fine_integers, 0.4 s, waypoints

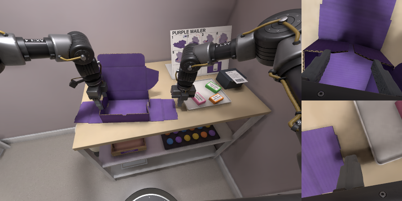R 564 -193 871, -1 0 -100, -2 -100 0, 0. L 570 209 921, 1 0 -100, 100 -5 1, 74. Base. Head -4 49. Camera 125 -6 1409, 66 -4 -75, -7 -100 0
56444,-19288,87064,31376,-371,-96,0,56987,20912,92073,22708,21598,153,7401,0,0,0,-653,8487

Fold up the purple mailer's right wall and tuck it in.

56677,-18855,84949,31370,-413,-65,5,57109,21011,91146,22731,21680,-148,7446,6,0,5,-582,8511
